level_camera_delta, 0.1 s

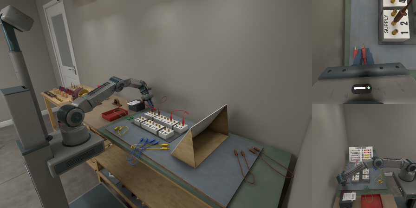R -56 566 1402, 44 82 -37, -65 1 -76, 12. Base. Camera 629, -1 36 93, 100 4 0

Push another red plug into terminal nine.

R502447497508500502488 B500500500
